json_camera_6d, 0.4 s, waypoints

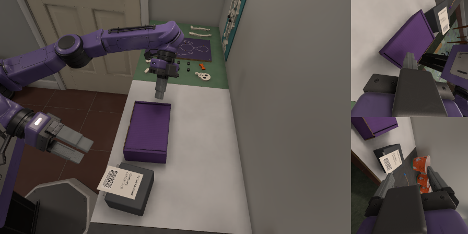R -233 86 498, 80 51 31, 55 -43 -72, 90. L -59 -78 731, -20 96 21, -72 0 -69, 0. Base. Camera 669, 8 -63 -77
{"right": {"position": [-0.233, 0.086, 0.498], "rotation": [0.236, -0.743, 0.627, 0.549, -0.430, -0.716], "gripper": 0.090}, "left": {"position": [-0.059, -0.078, 0.731], "rotation": [0.662, 0.288, -0.692, -0.723, 0.005, -0.691], "gripper": 0.000}, "base": [0.000, 0.000, 0.000]}

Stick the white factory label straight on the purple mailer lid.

{"right": {"position": [-0.230, 0.088, 0.497], "rotation": [0.238, -0.745, 0.624, 0.553, -0.424, -0.717], "gripper": 0.090}, "left": {"position": [-0.052, -0.077, 0.731], "rotation": [0.662, 0.292, -0.690, -0.722, 0.002, -0.692], "gripper": 0.000}, "base": [-0.002, 0.000, 0.000]}
